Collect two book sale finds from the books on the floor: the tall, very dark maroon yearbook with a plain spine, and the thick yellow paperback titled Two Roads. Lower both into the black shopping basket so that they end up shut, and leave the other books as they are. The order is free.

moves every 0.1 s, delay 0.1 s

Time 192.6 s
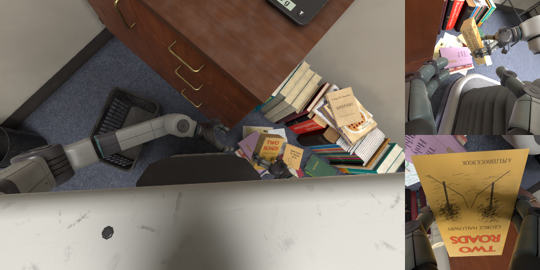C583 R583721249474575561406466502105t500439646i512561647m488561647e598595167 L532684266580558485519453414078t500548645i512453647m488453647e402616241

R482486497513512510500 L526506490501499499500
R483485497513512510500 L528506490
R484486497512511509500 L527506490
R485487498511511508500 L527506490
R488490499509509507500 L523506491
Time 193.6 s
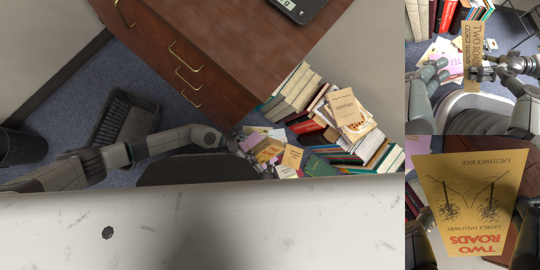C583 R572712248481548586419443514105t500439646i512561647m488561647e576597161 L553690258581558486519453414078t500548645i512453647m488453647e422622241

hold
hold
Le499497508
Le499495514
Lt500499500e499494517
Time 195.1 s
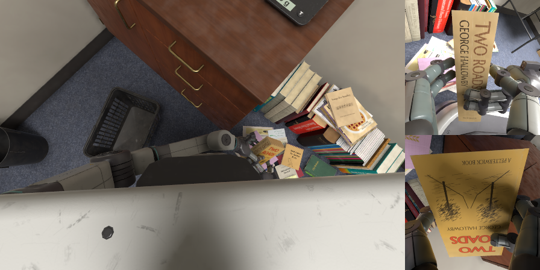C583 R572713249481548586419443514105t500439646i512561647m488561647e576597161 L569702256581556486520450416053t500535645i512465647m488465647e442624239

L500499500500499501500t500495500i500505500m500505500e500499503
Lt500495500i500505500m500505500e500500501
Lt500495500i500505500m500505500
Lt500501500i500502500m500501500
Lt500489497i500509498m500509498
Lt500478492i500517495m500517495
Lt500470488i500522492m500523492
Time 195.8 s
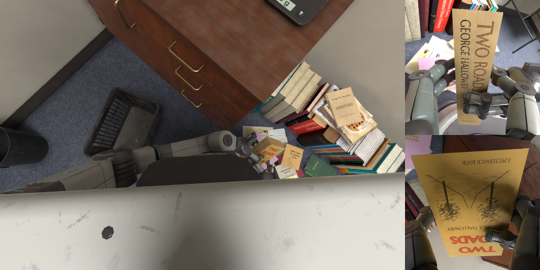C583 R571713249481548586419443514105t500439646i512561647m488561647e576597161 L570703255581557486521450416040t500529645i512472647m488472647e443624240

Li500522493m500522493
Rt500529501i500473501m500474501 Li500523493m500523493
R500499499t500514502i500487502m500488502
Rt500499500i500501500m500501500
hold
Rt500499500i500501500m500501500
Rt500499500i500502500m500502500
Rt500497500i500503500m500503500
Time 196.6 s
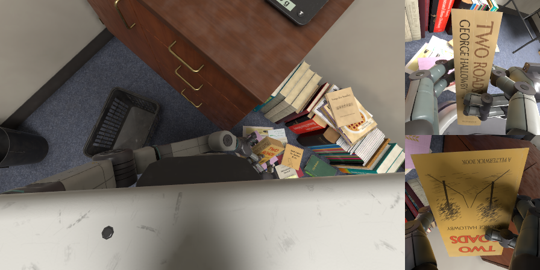C583 R571713249481548586419443514110t500437645i512563647m488563647e576597161 L570703255581557486521450416039t500528645i512472646m488472646e444624240

Rt500491500i500509500m500509500
Rt500489500i500509500m500509500
hold
Rt500497500
L500497500500500499500
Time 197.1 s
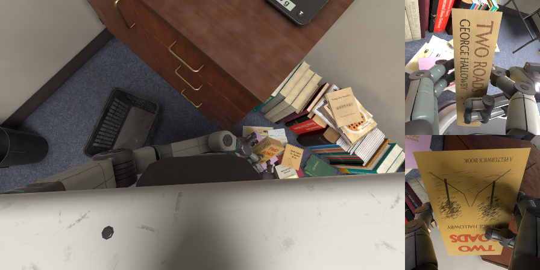C583 R572713248481548586419443514126t500425645i512574646m488574647e576597161 L569703255581557486521450416039t500528645i512472646m488472646e444624240

hold
R501495493
R503489483
R505484473
R507480467
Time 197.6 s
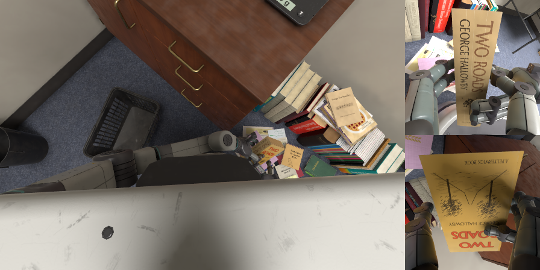C583 R572711245481548586419443514126t500425645i512574647m488574647e576595159 L570703255581557487521450416039t500528645i512472646m488472646e444624239

R513481469499502498500e504474483
R522483477497504494500
R533486489494507490500 L492497501503502500500
R542489499490509487500 L481495504507504501500
R544490509488509488500 L469494508511507501500
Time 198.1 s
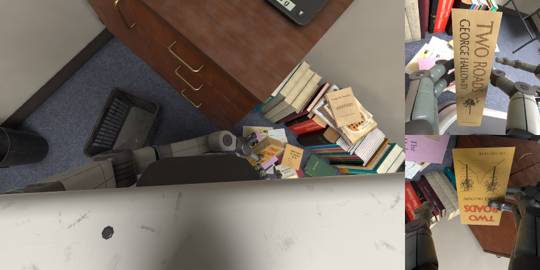C583 R582703233490553584416450521126t500425645i512574647m488574647e575583151 L569703256581557487520452415039t500528645i512472646m488472646e442624240

R543488518487508490500 L462493510513509501500
R539486529485507494500 L458493512515510502500
R533485539484505498500 L458491511515510502500
R531484547483504501500 L457491511515510502500
R530483549482503503500 L457492510514509502500
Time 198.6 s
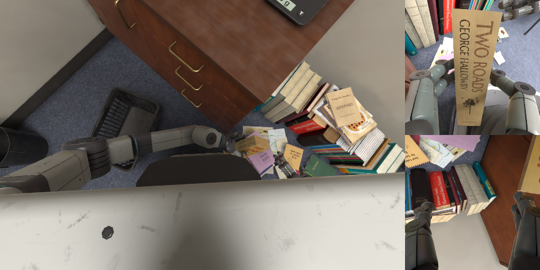C583 R604697244508573568414470542126t500425645i512574647m488574647e574581150 L550700261577563489508474404039t500528645i512472647m488472646e424620248

R529483550482503503500e566511526 L458493511513508502500
R528484550482503503500e568513537 L458493511511506502500
R528483552481503503500e570512547 L457493510510504503500
R529482551481503503500 L457493509508502504500
R529483550482503504500 L454494509505500505500
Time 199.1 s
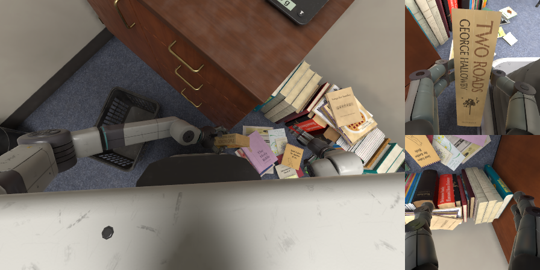C583 R619690270507591541418481554126t500425645i512574647m488574647e607586165 L527698267572569495496497400039t500528645i512472647m488472646e404613251

R529484551482503504500 L446494510504497506500
R527484548482503503500 L441494511501493507500
R527484546483503503500e532504571 L438494511498489508500
R522486538486502503500e520503560 L437494511495485508500
R516489527490501502500 L437494510494483509500
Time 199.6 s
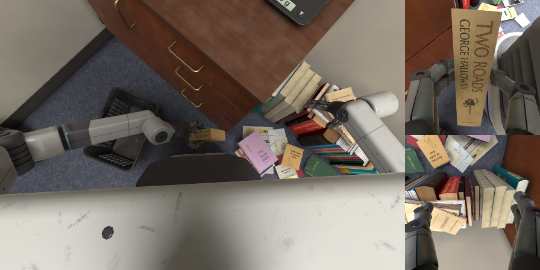C583 R634682295502599511422495563126t500425645i512574647m488574647e632588199 L499696272564577504505501400039t500528645i512472647m488472646e384602247

R509492515494501501500 L436494510493482509500
R503497504 L438495509493483509500
L437495511493482509500
L436494512493482509500
L438494511493483509500
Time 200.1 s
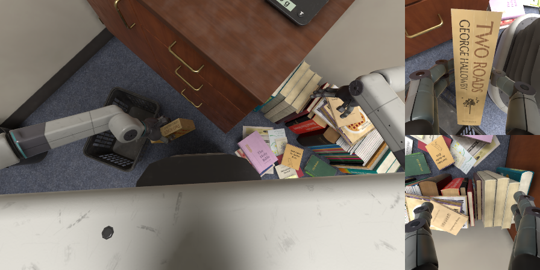C583 R639680303500600500423500564126t500425645i512574647m488574647e636589212 L465694278547587512536493407039t500528645i512472647m488472646e369589237

L436494512493482510500
L437494513493482510500
L438494513493482509500
R500498500 L438494514493482509500
L438494513493483509500
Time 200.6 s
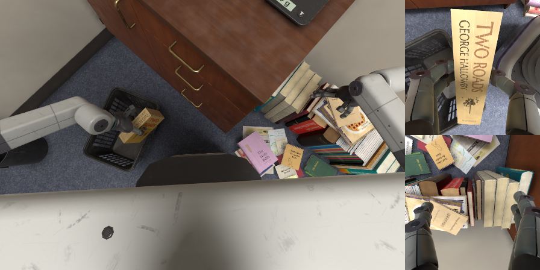C583 R639680303500600500423500564126t500425645i512574647m488574647e636589212 L432693285528595512565490425039t500528645i512472646m488472647e360576232

L438494514493483510500
R500499499 L438494514493482510500
L442494514493483509500
L446494512494485508500
L455495510495487507500e499496506
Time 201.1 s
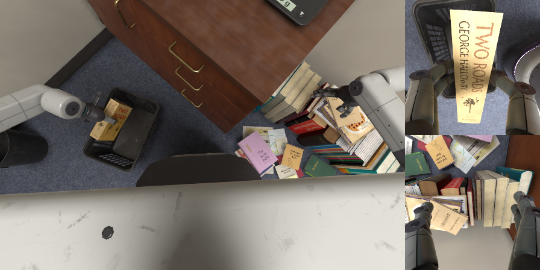C583 R639680303500600501423500564126t500425645i512574647m488574647e636589212 L400691292509599505587495450039t500528645i512472646m488472647e357569230

L468495506496491505500
L482496504498495503500
L492496501499498502500
hold
hold
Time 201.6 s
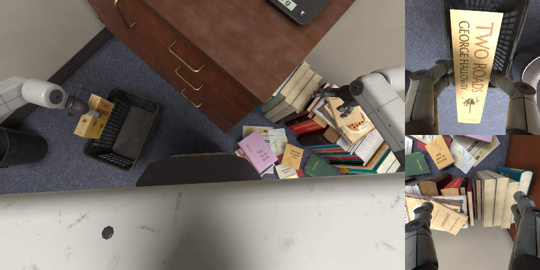C583 R639679303500600500423500564126t500425645i512574647m488574647e636588211 L385690295501600500593499464039t500528645i512472646m488472647e357567231

hold
hold
R500502499 L500501499
R500510498499500500500e503505505 L500508498499500500500e500512500
R500519497e506511506 L501517497e498522500
R500526497499500500500e506517506 L501525497e497529501
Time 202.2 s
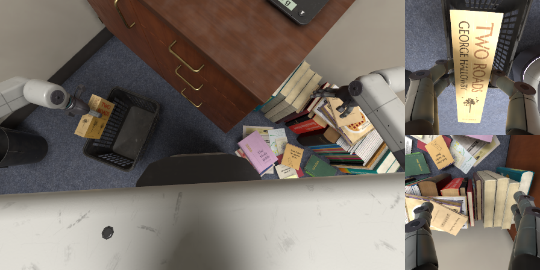C583 R639680302500600500423500564126t500425645i512574647m488574647e636588212 L385691295501600500593499464039t500528645i512472646m488472647e357568231

R501527499e505519506 L500526500e498529503
R500524499500500500500e504519505 L499523499500500500500e497525503
R500521499e503519504 L500519499e496522504
R500520499e503520504 L499517500e496521504
R500519500e502520503 L501517500e496521504
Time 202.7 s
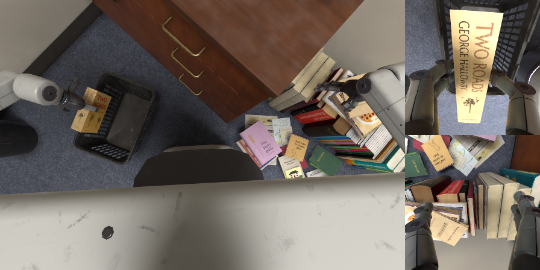C588 R640676290500600499423501564126t500425645i512574647m488574647e639579202 L385687283501600499593499464039t500528645i512472646m488472647e356563222

R500518500e501521502 L500516501e496520505
R500515501501500500500e500522501 L500514501e496517505
R500509502e499521498 L500506502501500500500e495510505
R500501502501500500500 L500499502e497506502
L500495502e499502500
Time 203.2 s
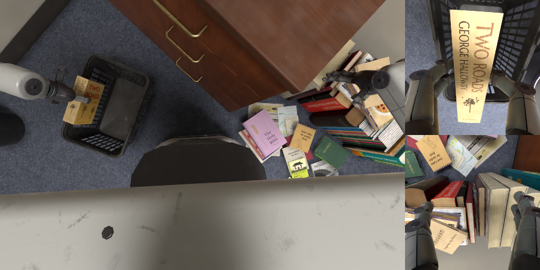C594 R640666280500600499423501564126t500425645i512574647m488574647e640571191 L386677273501600499593499463039t500528645i512472646m488472647e354553213

hold
hold
hold
R509502507502500496500 L501510498500500501500
R519504515505501491500 L501522497
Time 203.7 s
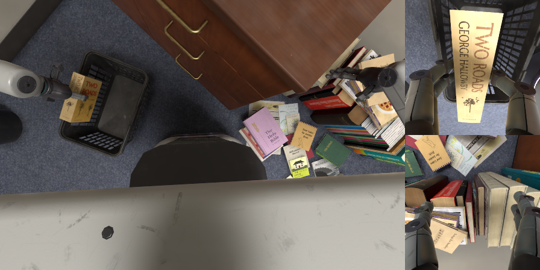C595 R640664280500600500423500564126t500425645i512574647m488574647e639570190 L386675273501600500593499463039t500528645i512472646m488472647e354551213

R530507524507502486500 L502534496
R536509529508503483500 L501537498500500501500
R540509533509503481500 L501539498
R541510533510503480500 L500539499
R542510534510503480500 L500539499
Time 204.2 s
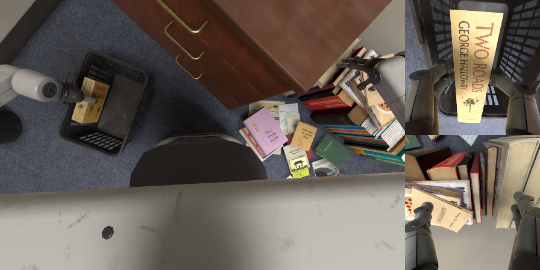C595 R656668293525596511427511568126t500425645i512574647m488574647e640573198 L387692272500600500593500464039t500528645i512472646m488472647e358566213

R540510533509503480500 L500538499
R542510534510503479500 L500539499
R539512532510503481500 L500539499
R529516525507502485500 L500538500
R518520517505501490500 L500538500
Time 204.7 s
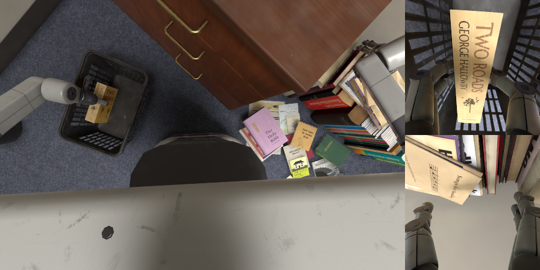C595 R679674311557579523438524575126t500425645i512574647m488574647e634586211 L386714272500600500593500464039t500528645i512472646m488472647e367583216

R509522508 L500537500
R503523503 L500536499
R500519501 L500527499t500472490i500523492m500524492
R500516499 L500519500
R499511497 L500511500
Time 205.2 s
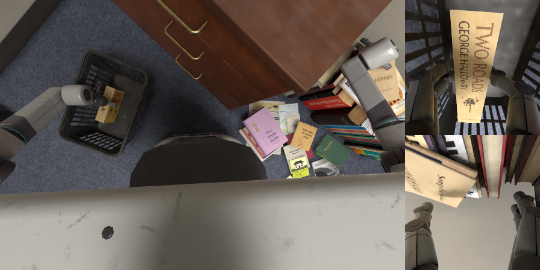C595 R684685316564572525441526576126t500425645i512574647m488574647e626596220 L386734272500600500593500463039t500528645i512472646m488472647e380597220

R497508496 L500509499
R495505493 L499508499
R493501490 L500507500
R491501487
R489503486
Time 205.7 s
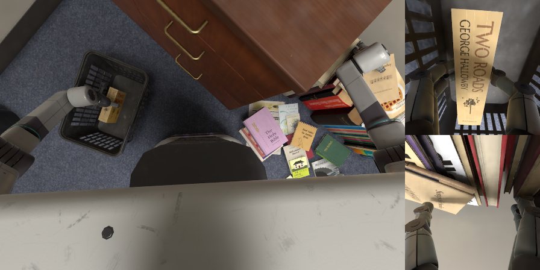C595 R683688314564572526441525577126t500425645i512574647m488574647e624597220 L386741272500600500593500463039t500528645i512473646m488473646e386602223

R489503487
R489503486
R490503486
R490503487
R493502490
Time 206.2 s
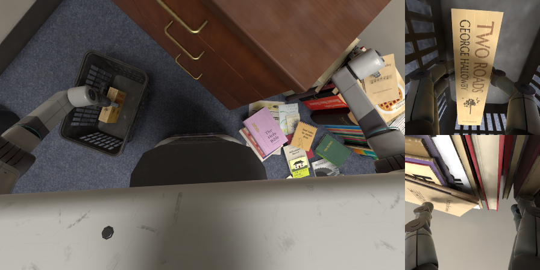C595 R678688310564572526442524578126t500425645i512575646m488574647e625597214 L386741272499600500593501463039t500528645i512473646m488473646e386602223

hold
R498498496i500499501
R499493498i500498501
R499486498
R499481499
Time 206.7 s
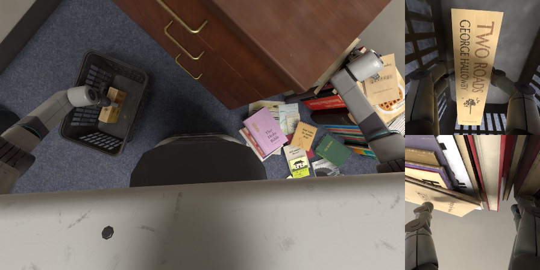C595 R677687308564572525442524578126t500425645i512575647m488574647e626596212 L386740272499600500593501463039t500528645i512473646m488473646e386602223

R500484499
Ri500500499
Ri500501500
hold
hold
hold
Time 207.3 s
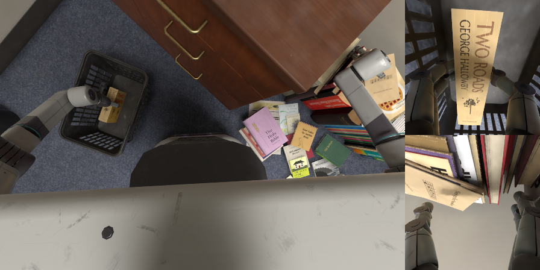C595 R677683308564572526441526576126t500425645i512575647m488574647e628593210 L386741272499600500593501463039t500528645i512473646m488473646e386602223

hold
R500497500
hold
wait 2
L500497500
hold
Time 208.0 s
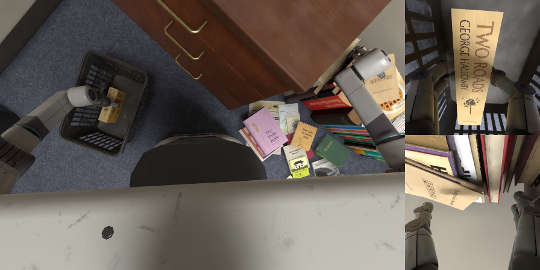C595 R677682308564572526441526576126t500425645i512574647m488574647e628593210 L386740272499600500593501463039t500528645i512473646m488473646e386602223

hold
hold
L500497500
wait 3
R491491495t500504500i500496500m500497500 L500498499t500480494i500516496m500517495
R482483489t500509500i500491500m500491500 L500497499t500494499i500505499m500505499
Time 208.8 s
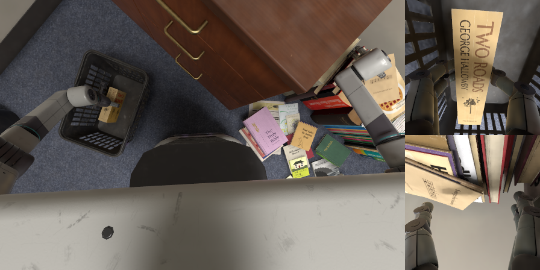C595 R677682307564572526441526576126t500425645i512574647m488574647e628593210 L386740272499600500593501464039t500528645i512473646m488473647e386601222

R474479483501499499500t500512500i500489500m500488500 L501488499t500501500i500499500m500499500
R469481478503498499500t500510500i500490499m500489500 L501477500t500501500i500499500m500499500
R464489473507496498500t500508499i500490499m500489499 L499459501t500501500i500498500m500498500
R461497468511495497500t500506500i500490500m500489500 L499447499t500501500i500498500m500498500
R459503464513493497500t500506500i500489500m500489500 L499438498t500505500i500494500m500494500
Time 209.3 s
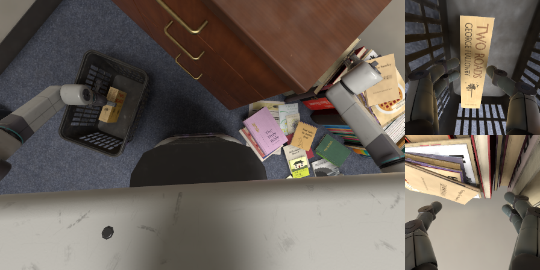C595 R661674297564569533438522575099t500440646i512557647m488556647e630588197 L386728273499600501593501464044t500531646i512471647m488470647e378595220

R459505463513492497500t500506500i500488500m500488500 L501435499t500506500i500494500m500493500
R459506463513492497500t500507500i500489500m500488500e481498463 L500434499i500495500m500495500
R459506464514492497500t500508500i500489500m500488500e481497467 L501434499
R459507464514492496500t500509500i500488500m500488500e482497472 L503436499499498499500
R461508466514492496500t500509500i500488500m500488500e485498479 L506441500498495498500i500499500
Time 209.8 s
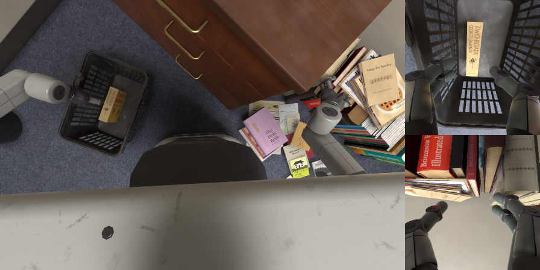C595 R640677279562555556429508570072t500451646i512540647m488539647e622586176 L387695272499600501593501464056t500537646i512464647m488464647e360570214

R466515471513493496500t500509500i500494500m500495500 L513450498497490497500
R474521481511495495500t500509500i500495500m500495500 L521461497496485495500
R482530491510496494500t500511500i500496500 L530471496494479493500
R489536500510498494500t500501500i500498500m500498500 L536479495492474491500
R496536506508499495500t500507498i500492498m500492498 L539484494492471491500
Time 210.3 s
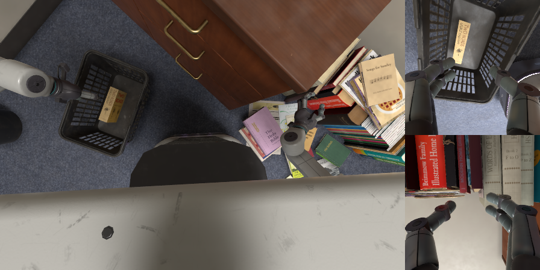C595 R626688269560536572423501564048t500465646i512530647m488529647e613591172 L397674271508600494599492489056t500537646i512464647m488464647e355555213

R499532508506499496500t500503500i500498500m500499500 L541484494492470491500
R503522508503500497500t500505500 L542485493492470490500
R505512508501500499500t500504500i500498500m500499500 L541486493492471490500
R506507508501500500500t500512497i500491498m500491498 L542485493492470490500
R508505509t500501500i500501500m500501500 L542484493492471490500
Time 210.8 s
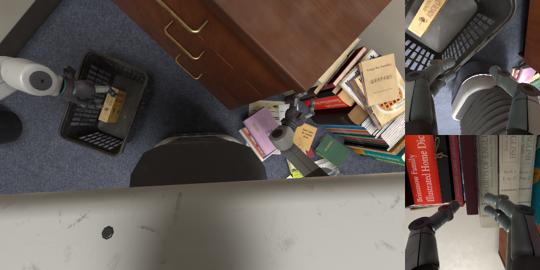C595 R626700273561526575423500563038t500471645i512526646m488526646e606603184 L419667267529595490587478543056t500537646i512464647m488464647e355556213

R508504509 L544484493491473490500
R509502510 L546484493490474490500
R509502510 L550483492488476489500
R508502509 L553481491487478487500
R504501505i500501500 L555481491488480486500
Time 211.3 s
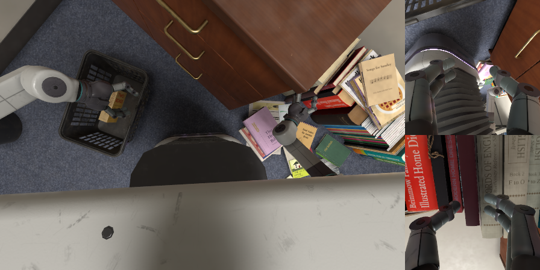C595 R631702278561526575423500563039t500471645i512527647m488527646e606605189 L444658264551586492552477582056t500537646i512464647m488464647e356560212

L558480491487482486500
R501499500 L562479490486483484500
L563478490486485484500
L557481490487487485500
L553482491488488486500
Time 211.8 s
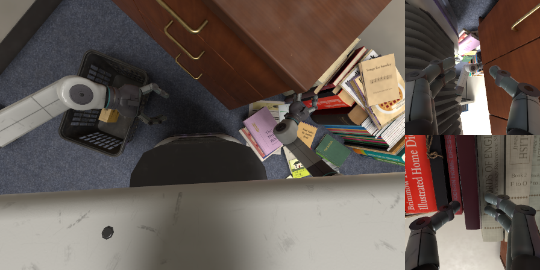C595 R631703279561526575423500563040t500471645i512528647m488528646e606606190 L475648259574567492520490597056t500537646i512464647m488464647e362574210

L539487493491491490500
Rm500501500 L526490496494494493500e509514500
L512495498
L504498499
L500499499
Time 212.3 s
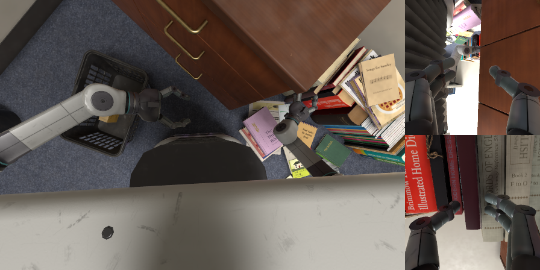C595 R631703279561526575423500563040t500471645i512528647m488528646e606606190 L491643257583555494507500600056t500537646i512464647m488464647e368584210

Rm500501501
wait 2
Rt500504500i500495500m500495500 L500499499500499500500
hold
Rt500504500i500495500m500495500
Rt500504500i500495500m500495500
Rt500504500i500495500m500495500
